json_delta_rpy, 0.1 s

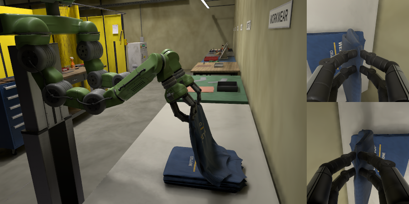R 701 -98 1121, 50 1 -87, -87 -2 -50, 0, tips 18 -9 148, 18 8 147, -18 8 146, -18 -9 147. L 697 118 1120, 50 2 -86, 86 2 50, 1, tips 18 10 146, 18 -8 146, -18 -9 147, -18 10 147. Base. Camera 838 -982 1448, -30 91 -28, 95 30 -5

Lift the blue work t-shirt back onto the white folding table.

{"right": {"position": {"x": -1.4, "y": -0.1, "z": 9.8}, "rotation": {"roll": 0.0, "pitch": -0.4, "yaw": -0.1}}, "left": {"position": {"x": -1.4, "y": -0.2, "z": 9.5}, "rotation": {"roll": -0.1, "pitch": -0.3, "yaw": -0.4}, "grip": 0.00}}
